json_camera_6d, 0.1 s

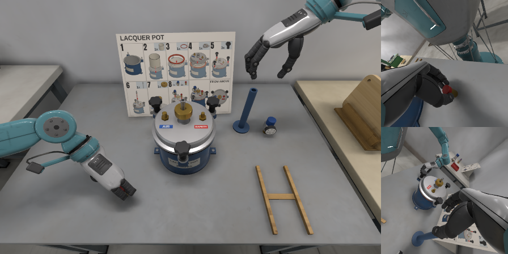R 193 -135 434, 0 64 77, -100 -3 2, 52, tips 15 13 124, 21 81 125, 4 81 125. L -196 172 474, 0 64 77, -87 -38 32, 24, tips 16 -29 123, 21 -66 125, 4 -68 125. Base. Head 0 50. Camera 1279, 0 -64 -77
{"right": {"position": [0.193, -0.135, 0.434], "rotation": [-0.033, 0.765, -0.643, -0.999, -0.026, 0.021], "gripper": 0.052, "thumb": [0.015, 0.013, 0.124], "index": [0.021, 0.081, 0.125], "middle": [0.004, 0.081, 0.125]}, "left": {"position": [-0.196, 0.172, 0.474], "rotation": [-0.496, 0.665, -0.559, -0.868, -0.379, 0.320], "gripper": 0.024, "thumb": [0.016, -0.029, 0.123], "index": [0.021, -0.066, 0.125], "middle": [0.004, -0.068, 0.125]}, "base": [0.000, 0.000, 0.000], "head": [-0.002, 0.873]}

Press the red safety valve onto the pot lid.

{"right": {"position": [0.193, -0.135, 0.434], "rotation": [-0.033, 0.765, -0.643, -0.999, -0.026, 0.021], "gripper": 0.052, "thumb": [0.015, 0.013, 0.124], "index": [0.021, 0.080, 0.125], "middle": [0.004, 0.081, 0.125]}, "left": {"position": [-0.195, 0.173, 0.474], "rotation": [-0.496, 0.665, -0.558, -0.868, -0.380, 0.319], "gripper": 0.028, "thumb": [0.015, -0.025, 0.124], "index": [0.021, -0.069, 0.125], "middle": [0.004, -0.069, 0.126]}, "base": [0.000, 0.000, 0.000], "head": [-0.002, 0.872]}
